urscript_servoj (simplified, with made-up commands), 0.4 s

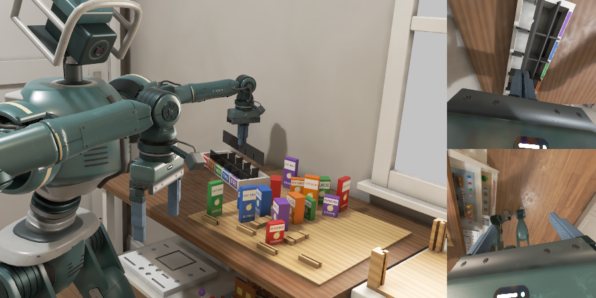R joints 111 54 -91 121 -71 98 -112, 364 -202 244, 0 0 -100, 0 -100 0, 110. L joints 110 111 -98 69 -100 98 -84, 170 740 127, 0 0 -100, -66 -75 0, 3. Torso joints 397. Base. Camera 798 -958 647, -36 88 -29, 92 39 4
right: servoj([1.9450, 0.9467, -1.5839, 2.1045, -1.2329, 1.7066, -1.9617])
right: rq_move(0)
left: servoj([1.9188, 1.9381, -1.7019, 1.2011, -1.7527, 1.7079, -1.4652])
left: rq_move(249)
set_torso([0.397])
set_base([0.000, 0.000, 0.0000])

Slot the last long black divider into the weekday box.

right: servoj([1.9420, 0.9474, -1.5863, 2.1068, -1.2368, 1.7034, -1.9611])
left: servoj([1.9248, 1.9528, -1.7755, 1.1660, -1.7378, 1.6327, -1.5041])
left: rq_move(255)
set_torso([0.399])
set_base([0.000, 0.000, 0.0001])
